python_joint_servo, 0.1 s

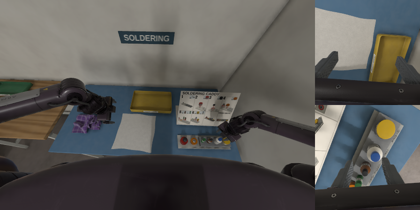R joints 54 81 -97 104 -47 -22 -12, 333 -433 142, 7 -10 -99, -87 -49 -1, 54. L joints 87 72 -103 128 -65 -27 52, 419 256 307, 34 0 -94, 94 0 34, 110. Torso joints 948. Base. Head 0 57. Camera 125 -4 845, 54 0 -84, 0 -100 0
right.servo_j([0.948, 1.421, -1.693, 1.820, -0.825, -0.376, -0.217])
right.gripper.move(0.054)
left.servo_j([1.520, 1.255, -1.801, 2.241, -1.142, -0.470, 0.901])
left.gripper.move(0.110)
torso.move(0.948)
base.move(0.000, 0.000, 0.000)
head.move(0.001, 1.000)

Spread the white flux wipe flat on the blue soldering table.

right.servo_j([0.949, 1.420, -1.693, 1.824, -0.830, -0.381, -0.212])
left.servo_j([1.519, 1.263, -1.802, 2.241, -1.136, -0.468, 0.892])
base.move(-0.001, 0.004, 0.081)
